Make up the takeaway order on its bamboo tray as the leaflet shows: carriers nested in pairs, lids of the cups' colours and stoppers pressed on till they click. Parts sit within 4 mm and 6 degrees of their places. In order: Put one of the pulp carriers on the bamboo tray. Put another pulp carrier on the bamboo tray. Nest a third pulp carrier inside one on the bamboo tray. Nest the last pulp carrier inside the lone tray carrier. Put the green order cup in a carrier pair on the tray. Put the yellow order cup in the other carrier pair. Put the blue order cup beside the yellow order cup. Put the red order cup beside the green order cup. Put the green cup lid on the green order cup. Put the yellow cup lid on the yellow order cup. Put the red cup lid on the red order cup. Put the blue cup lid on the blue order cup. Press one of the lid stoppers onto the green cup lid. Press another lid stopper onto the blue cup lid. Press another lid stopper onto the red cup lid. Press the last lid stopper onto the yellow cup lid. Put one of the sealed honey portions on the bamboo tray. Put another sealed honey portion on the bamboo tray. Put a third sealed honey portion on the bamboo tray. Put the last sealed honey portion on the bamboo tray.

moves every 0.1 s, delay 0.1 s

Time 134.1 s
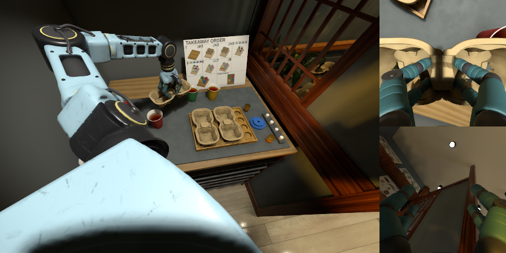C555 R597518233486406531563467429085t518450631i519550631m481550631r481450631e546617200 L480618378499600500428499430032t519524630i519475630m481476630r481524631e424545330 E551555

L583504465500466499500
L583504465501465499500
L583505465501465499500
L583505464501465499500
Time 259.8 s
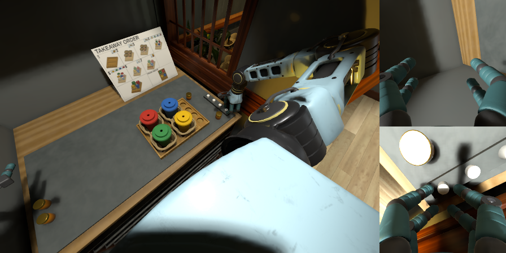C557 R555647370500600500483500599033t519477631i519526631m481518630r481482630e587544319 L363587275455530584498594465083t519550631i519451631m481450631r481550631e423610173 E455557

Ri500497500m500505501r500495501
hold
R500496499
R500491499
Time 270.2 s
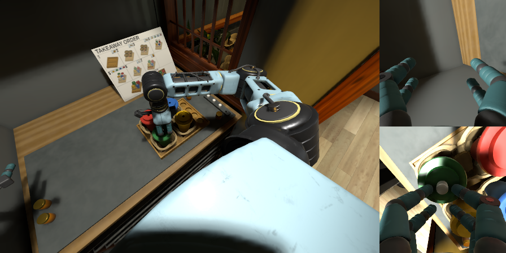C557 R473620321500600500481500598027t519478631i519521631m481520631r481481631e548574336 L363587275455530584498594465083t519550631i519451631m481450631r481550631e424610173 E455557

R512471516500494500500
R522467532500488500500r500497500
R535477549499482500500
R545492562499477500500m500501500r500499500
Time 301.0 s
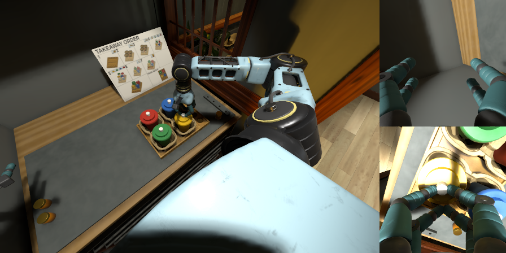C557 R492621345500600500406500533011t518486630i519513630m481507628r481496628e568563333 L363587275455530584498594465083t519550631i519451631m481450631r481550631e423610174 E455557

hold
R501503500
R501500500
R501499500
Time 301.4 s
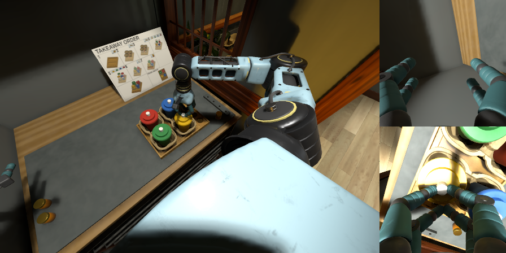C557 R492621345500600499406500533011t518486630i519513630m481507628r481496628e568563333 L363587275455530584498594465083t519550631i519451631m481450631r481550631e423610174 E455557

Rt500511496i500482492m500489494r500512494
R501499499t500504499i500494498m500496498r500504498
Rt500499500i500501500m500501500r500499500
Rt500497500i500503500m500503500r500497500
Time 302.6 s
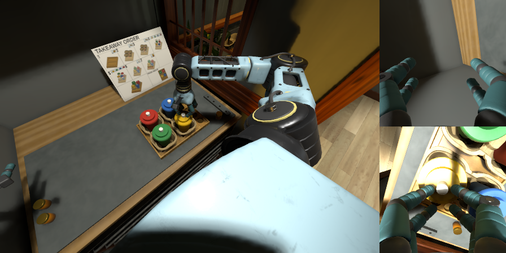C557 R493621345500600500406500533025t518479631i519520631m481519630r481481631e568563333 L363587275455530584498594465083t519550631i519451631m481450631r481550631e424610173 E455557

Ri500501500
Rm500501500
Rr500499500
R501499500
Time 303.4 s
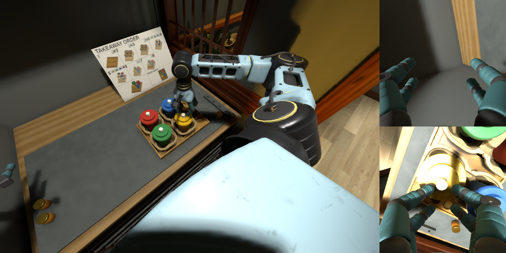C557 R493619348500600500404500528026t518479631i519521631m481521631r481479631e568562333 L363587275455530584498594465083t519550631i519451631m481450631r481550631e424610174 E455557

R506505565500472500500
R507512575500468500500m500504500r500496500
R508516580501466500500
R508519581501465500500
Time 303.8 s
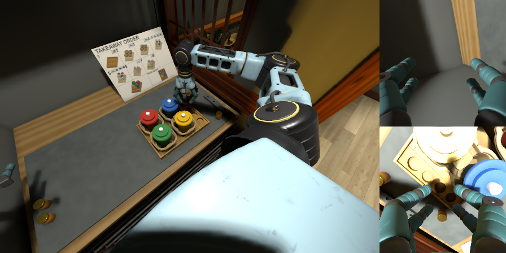C557 R494621370500600498400500497033t518475631i519525631m481525631r481475631e562565335 L363587275455530584498594465083t519550631i519451631m481450631r481550631e424610173 E455557

R508522577502467500500
R507525569502470500500
R506526551502477500500
R504523532502485500500
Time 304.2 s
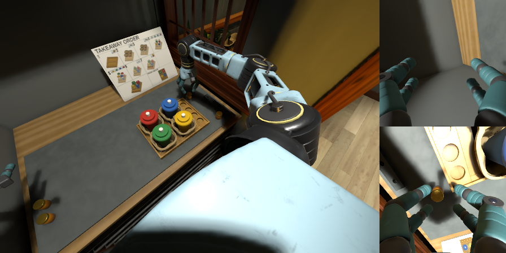C557 R496629393500600498407499464034t518475631i519525631m481525631r481475631e548569337 L363587275454530584498594465083t519550631i519451631m481450631r481550631e424610173 E455557

R503516515
hold
hold
hold
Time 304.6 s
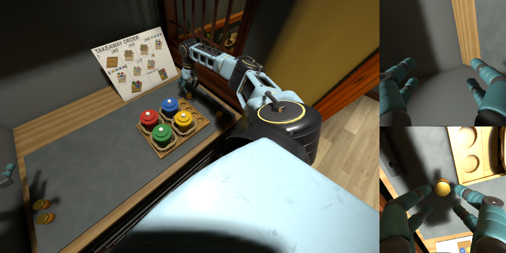C557 R497633397500600499409500458034t518475631i519525631m481525631r481475631e544570338 L363587275454530584498594465083t519550631i519451631m481450631r481550631e424610173 E455557

hold
R500500499501500500500
hold
R500503499
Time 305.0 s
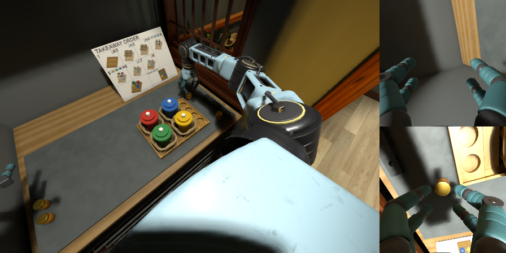C557 R497633397500600500409500458034t518475631i519525631m481525631r481475631e544570338 L363587275455530584498594465083t519550631i519451631m481450631r481550631e424610173 E455557

R500511499501500500500
R500520499
R500528499
R501529499
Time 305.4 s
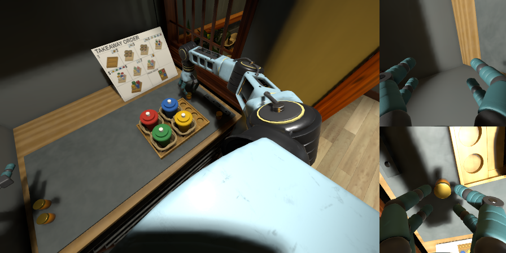C557 R497638398500600500409500458034t518475631i519525631m481525631r481475631e543572337 L363587275455530584498594465083t519550631i519451631m481450631r481550631e424610173 E455557

R500523499
R501514499
hold
R500503498
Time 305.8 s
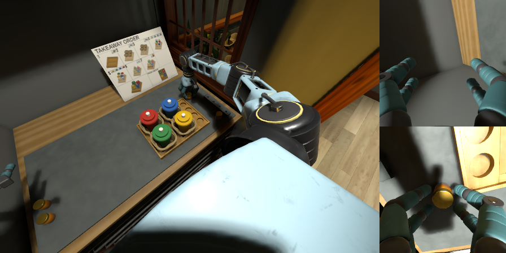C557 R497645398500600500409500458034t518475631i519525631m481525631r481475631e541574337 L363587275455530584498594465083t519550631i519451631m481450631r481550631e424610173 E455557

hold
Rt500505500i500496500m500496500r500505500
R501499499
Rt500505500i500496500m500496500r500505500
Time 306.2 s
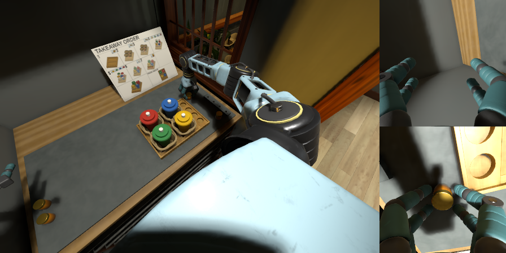C557 R497645398500600500409500458028t518478631i519523631m481523631r481478631e541574337 L363587275455530584498594465083t519550631i519451631m481450631r481550631e424610173 E455557

Rt500505500i500496500m500496500r500505500
Rt500505500i500496500m500496500r500505500
Rt500505500i500496500m500496500r500505500
Rt500505500i500496500m500496500r500505500
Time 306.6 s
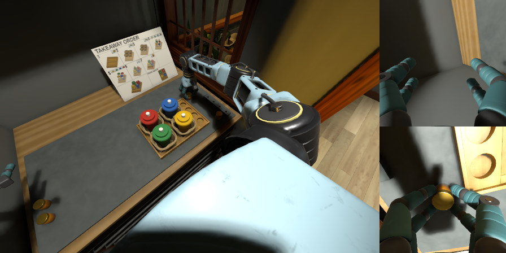C557 R497645398500600500409500458018t518484631i519518631m481518631r481483631e541574337 L363587275455530584498594465083t519550631i519451631m481450631r481550631e424610173 E455557

Rt500505500i500496500m500496500r500505500
Rt500501500i500496500m500496500r500505500
Rt500502500i500499500m500499500r500501500
Rt500505498i500494498m500494498r500505498
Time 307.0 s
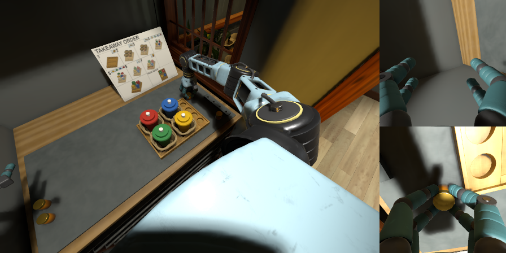C557 R497645398500600500409500458014t518486632i519516631m481516631r481487631e541574337 L363587275455530584498594465083t519550631i519451631m481450631r481550631e424610173 E455557

Rt500507497i500493497m500493497r500507497
hold
Rm500493497
Rt500504499i500494498
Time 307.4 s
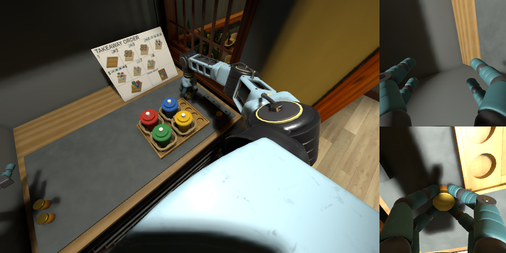C557 R497645398500600500409500458011t519489630i519515630m481515630r481488631e541574336 L363587275455530584498594465083t519550631i519451631m481450631r481550631e424610173 E455557

hold
hold
hold
hold
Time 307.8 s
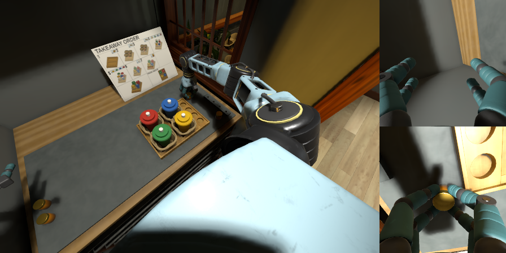C557 R497645398500600500409500458011t519488631i519515630m481515630r481488631e541574337 L363587275455530584498594465083t519550631i519451631m481450631r481550631e424610173 E455557

R500498498
hold
hold
hold
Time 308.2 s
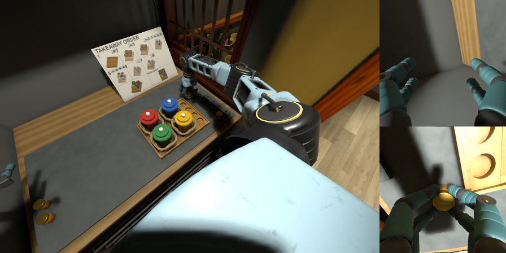C557 R497645398500600500409500458011t519488631i519515630m481515630r481488631e541574337 L363587275455530584498594465083t519550631i519451631m481450631r481550631e424610173 E455557

R500490498500499500500
R499481497500496500500e505490503
R497471494500485500500
R496468490500473500500
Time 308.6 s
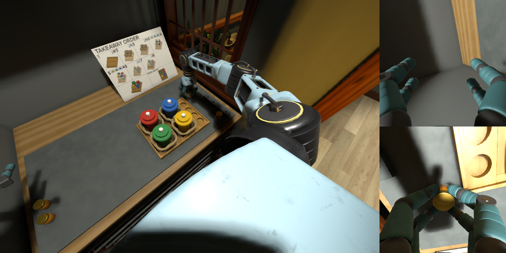C557 R496640397500600501412500453011t519488631i519515630m481515630r481488631e543572337 L363587275455530584498594465083t519550631i519451631m481450631r481550631e424610173 E455557

R494474486500461500500
R493484483500453500500t500505498i500492498m500492498r500508497
R492493482500448500500t500506497i500491497m500491497r500509496
R492497481500446500500
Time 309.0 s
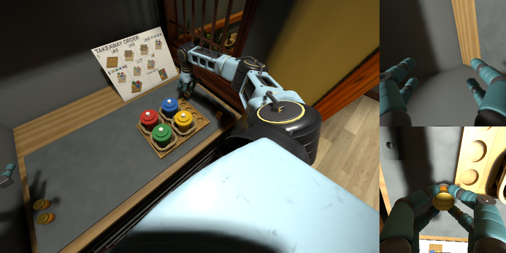C557 R494634393500600501442501418010t519489631i519515630m481515630r481488631e547570338 L363587275455530584498594465083t519550631i519451631m481450631r481550631e424610173 E455557

R492499481499446500500
R492500481499446500500i500491496
R491500481500446500500m501491496
R491500481500446500500
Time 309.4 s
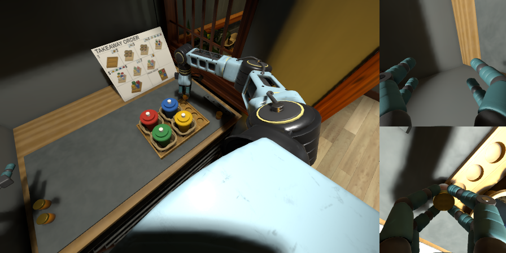C557 R491634387500600500498500400009t519489630i519514630m481514630r481489630e549570337 L363587275455530584498594465083t519550631i519451631m481450631r481550631e424610173 E455557

R491500482500447500500
R492500483500449500500
R494500485500458500500
R496500489500469500500e500497501
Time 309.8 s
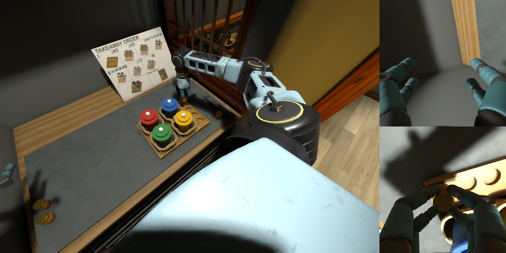C557 R489635382500600500551501414009t519489630i519514630m481514630r481488630e551570337 L363587275455530584498594465083t519550631i519451631m481450631r481550631e424610173 E455557

R498500493500481500500
R499499496
Rt499502499i501495498m501495498r501506497
Ri501495498m501495498r501506497
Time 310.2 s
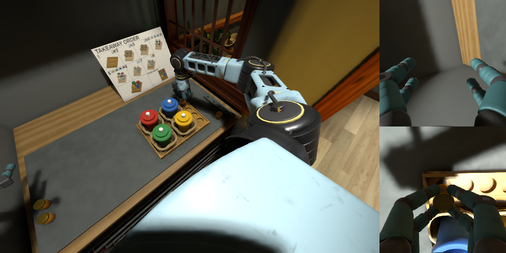C557 R488635381500600500565500424009t519489630i519514630m481514630r481488630e551569337 L363587275455530584498594465083t519550631i519451631m481450631r481550631e424610173 E455557

Ri501495498m501495498r501506497
Ri501495498m501494498r501506498
R500500499
R500506499
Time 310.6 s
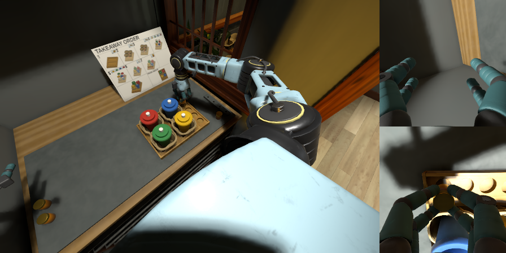C557 R488635381500600500565500424010t519488630i519515630m481515630r481488630e551569337 L363587275455530584498594465083t519550631i519451631m481450631r481550631e424610173 E455557

R501513500
R501519500
R501521500
R501518499
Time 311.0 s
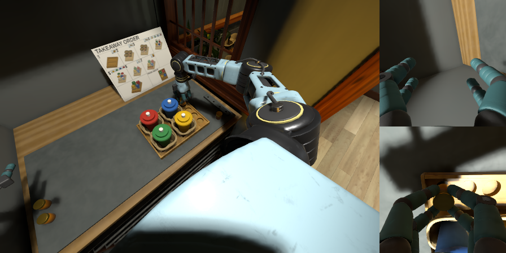C557 R488640381500600500565500424010t519488630i519514630m481515630r481488630e550571337 L363587275455530584498594465083t519550631i519451631m481450631r481550631e424610173 E455557

R501513499500500500500t499504499i501494498m501493498r501506498
Ri501495498m501494498r501506498
Rt500503500i501496499m501496499r501504499
Rt500501500i500499500m500499500r500502500
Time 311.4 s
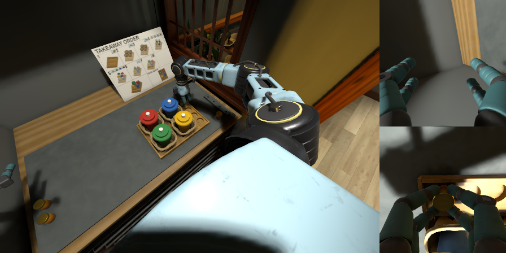C557 R488644381500600500565500424010t518488631i519514630m481515630r481488630e549572336 L363587275455530584498594465083t519550631i519451631m481450631r481550631e424610173 E455557

Rt500499500i500501500m500501500r500499500
Rt500497500i500503500m500503500r500497500
Rt500495500i500505500m500505500r500495500
hold
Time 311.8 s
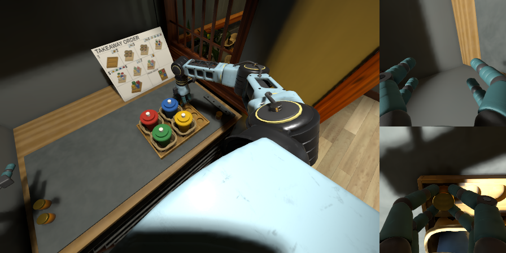C557 R488644381500600500565500424016t519486631i519517630m481518630r481485631e549572336 L363587275455530584498594465083t519550631i519451631m481450631r481550631e424610173 E455557

hold
Rt500497500i500500501m500499500r500497500
Rt500497500m500499500r500497500
Rt500497500i500500501m500500501
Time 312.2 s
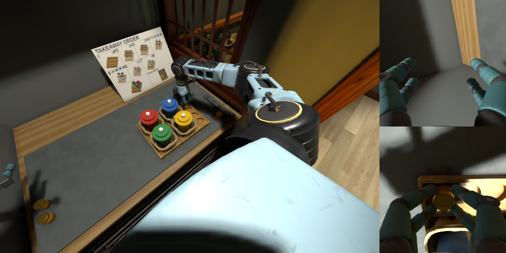C557 R488644381500600500565500424022t519482631i519520631m481519630r481481631e549572336 L363587275455530584498594465083t519550631i519451631m481450631r481550631e424610173 E455557

Ri500501500r500498500
hold
Rm500501500
hold
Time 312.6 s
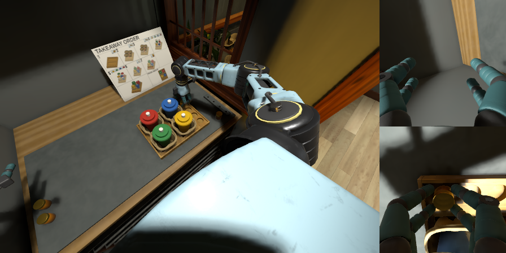C557 R488644381500600500565500424024t519480631i519520631m481520631r481480631e549572336 L363587275455530584498594465083t519550631i519451631m481450631r481550631e424610173 E455557

hold
R500491499
R503481498
R514472493
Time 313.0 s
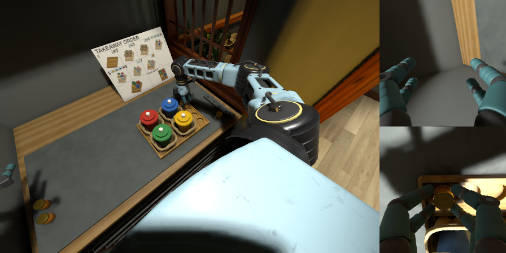C557 R488642381500600500565500424025t519480631i519520631m481521631r481480631e550571337 L363587275455530584498594465083t519550631i519451631m481450631r481550631e424610173 E455557

R529468486t500495500i500505500m500504500r500495500
R550474478
R568483471i500504500m500504500r500496500
R580492466499500499500
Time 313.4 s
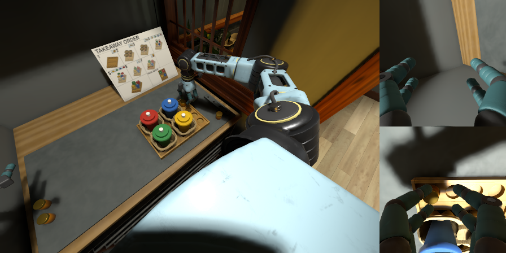C557 R501633376499600501565501424033t519475631i519525631m481524631r481475631e565564334 L363587275455530584498594465083t519550631i519451631m481450631r481550631e424610173 E455557

R584497464
R583498464
R578499465
R563499471499501499500e531458468
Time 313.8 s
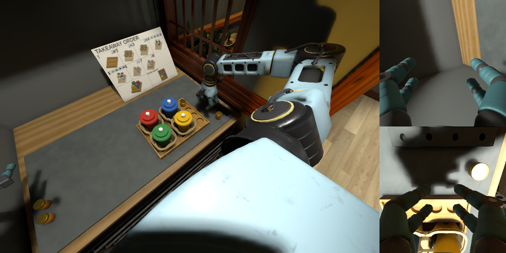C557 R527633366500600501565501424034t519475631i519525631m481525631r481475631e583548323 L363587275455530584498594465083t519550631i519451631m481450631r481550631e423610173 E455557

R546499479
R527499487
R514499493
R506500497499500500500
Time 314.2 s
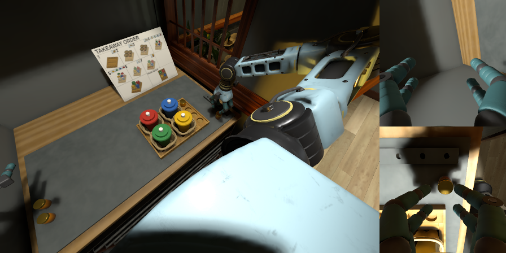C557 R538633361500600501564500423034t519475631i519525631m481525631r481475631e589541317 L363587275455530584498594465083t519550631i519451631m481450631r481550631e423610174 E455557

hold
hold
hold
R501507498
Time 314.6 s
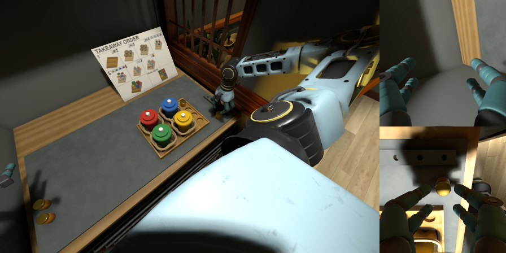C557 R539633361500600500564500423034t519475631i519525631m481525631r481475631e589540317 L363587275455530584498594465083t519550631i519451631m481450631r481550631e423610173 E455557

R501516498
R501526498500501500500
R501530498
R501527498
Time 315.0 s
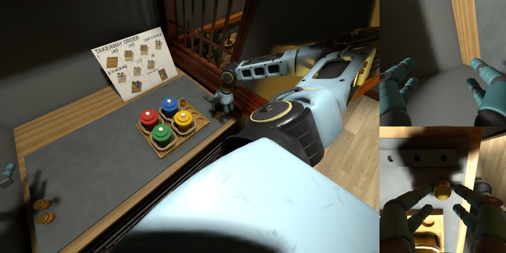C557 R539640360500600499564499423034t519475631i519525631m481525631r481475631e588543319 L363587275455530584498594465083t519550631i519451631m481450631r481550631e423610174 E455557

R500519498
R500511498
hold
hold
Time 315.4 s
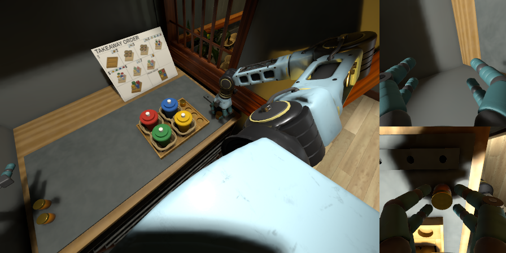C557 R539645360500600500564499423034t519475631i519525631m481525631r481475631e586545320 L363587275455530584498594465083t519550631i519451631m481450631r481550631e423610173 E455557

Rt500505500i500495500m500495500r500505500
hold
Rt500505500i500495500m500495500r500505500
Rt500505500i500495500m500495500r500505500
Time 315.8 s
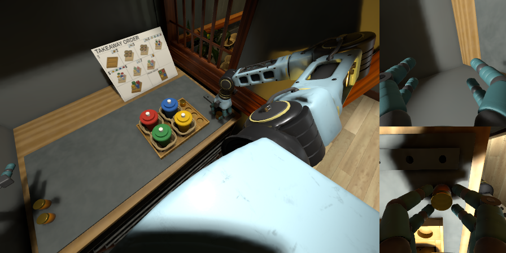C557 R539645360500600500564500423025t519479631i519521631m481521631r481479631e586545320 L363587275455530584498594465083t519550631i519451631m481450631r481550631e423610173 E455557

Rt500505500i500495500m500495500r500505500
Rt500505500i500495500m500495500r500505500
Rt500505500i500495500m500495500r500505500
Rt500505500i500495500m500495500r500505500
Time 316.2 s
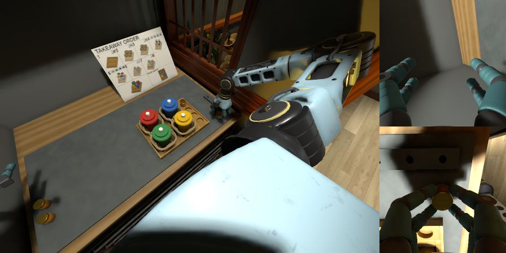C557 R539645360500600500564500423015t519485631i519516631m481516631r481484631e586545320 L363587275455530584498594465083t519550631i519451631m481450631r481550631e423610173 E455557

Rt500503500i500495500m500497500r500502500
Rt500502499i500496498m500496498r500504498
Rt500505497i500492496m500491496r500509496
Rt500507497i500489495m500487495r500512495
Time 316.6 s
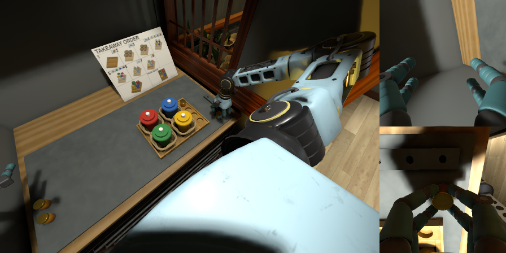C557 R539645360500600500564500423011t519487631i519513631m481514631r481486631e586545320 L363587275455530584498594465083t519550631i519451631m481450631r481550631e423610173 E455557

Rm500489496
hold
hold
R499490499
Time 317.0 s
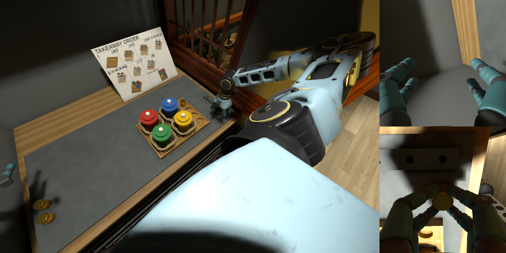C557 R539645360500600500564500423009t519488630i519512630m481513631r481487630e586545320 L363587275455530584498594465083t519550631i519451631m481450631r481550631e423610173 E455557

R494480501
R479470505
R460467509500499500500
R438475514
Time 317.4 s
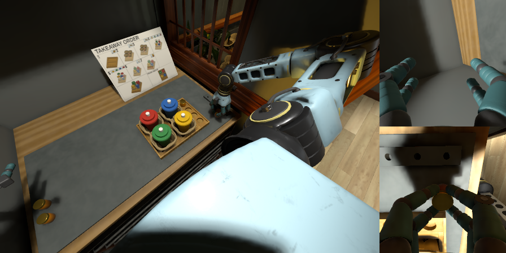C557 R533638362500600500564500423008t519488630i519512630m481513631r481487630e586545321 L363587275454530584498594465083t519550631i519451631m481450631r481550631e423610174 E455557

R424486519
R417495520500499500500
R418499520
R432500515501499501500e449535524
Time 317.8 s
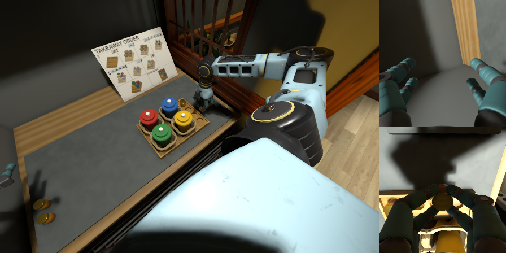C557 R509635368501600499565499424008t519488630i519512630m481513631r481487630e573560330 L363587275454530584498594465083t519550631i519451631m481450631r481550631e423610173 E455557

R450499510
R471499504
R486499501
hold
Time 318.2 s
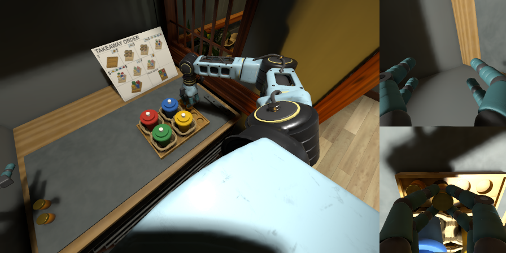C557 R497635370500600500565500424008t519488630i519512630m481513631r481487630e564565334 L363587275454530584498594465083t519550631i519451631m481450631r481550631e424610173 E455557

hold
hold
hold
R501506499
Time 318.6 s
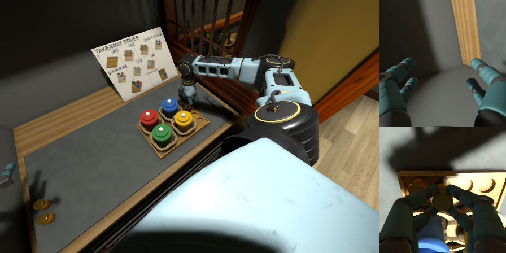C557 R496635371500600500565500424008t519488630i519512630m481513631r481487630e563566334 L363587275455530584498594465083t519550631i519451631m481450631r481550631e424610173 E455557

R501513500
R501520500
R501522500
R501519499
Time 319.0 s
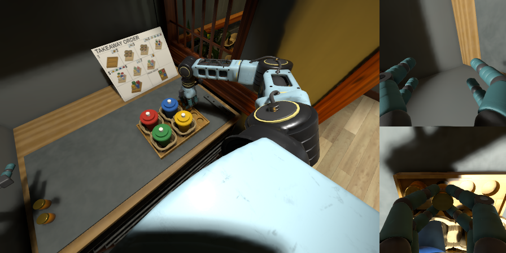C557 R496640371500600500565500424008t519488630i519512630m481513631r481487630e562567334 L363587275455530584498594465083t519550631i519451631m481450631r481550631e424610173 E455557

R500513499
R500507498
Rt499504498i500493497m500493497r500507497
Rt500501499i500498499m500498499r500502499
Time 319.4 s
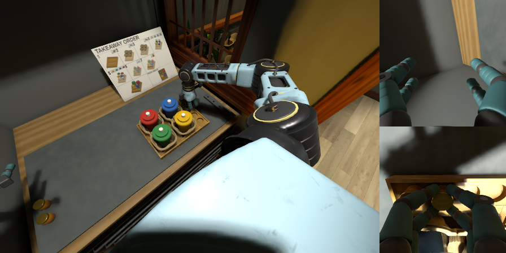C557 R496644371500600500565500424009t519488630i519512630m481513631r481487630e561569334 L363587275455530584498594465083t519550631i519451631m481450631r481550631e424610173 E455557

Rt500499500i500501500m500501500r500499500
Rt500497500i500503500m500503500r500497500
Rt500495500i500505500m500505500r500495500
Rt500493500i500507500m500507500r500493500
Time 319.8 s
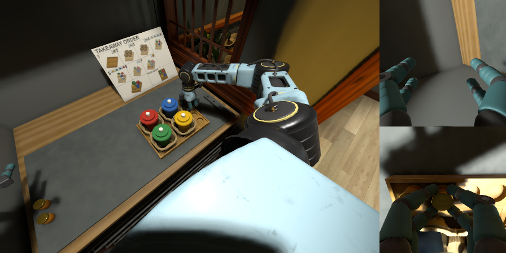C557 R496644371500600500565500424014t519485630i519515630m481516631r481484630e561569334 L363587275455530584498594465083t519550631i519451631m481450631r481550631e424610173 E455557

Ri500507500m500506500r500493500
Rt499497501i500504501r500497501
Ri500501501m500501501
Rr500501500
